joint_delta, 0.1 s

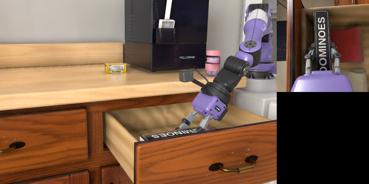R joints -42 72 53 27 20 25, 477 274 823, 64 0 -77, -1 -100 0, 39. Camera 785 763 1061, -37 -90 -22, -93 38 0

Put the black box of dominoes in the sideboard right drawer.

R493546460504495506490
